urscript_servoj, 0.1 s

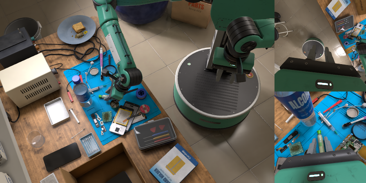R joints 92 69 -109 105 55 -92 -58, 549 -544 28, 8 -58 -81, -99 -14 1, 28. L joints 123 3 -96 69 -58 97 -113, 572 -84 369, 0 0 -100, 0 -100 0, 32. Torso joints 499. Camera 1106 -202 1130, -48 -17 -86, -25 97 -5
servoj([1.6032, 1.1995, -1.9006, 1.8289, 0.9614, -1.6065, -1.0073]) # right
rq_move(190) # right
servoj([2.1393, 0.0450, -1.6822, 1.2089, -1.0101, 1.6981, -1.9737]) # left
rq_move(182) # left
set_torso([0.499])

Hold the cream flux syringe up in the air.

servoj([1.5966, 1.1967, -1.9158, 1.8219, 0.9536, -1.5850, -0.9987]) # right
servoj([2.1379, 0.0456, -1.6832, 1.2110, -1.0109, 1.6962, -1.9729]) # left
set_torso([0.501])
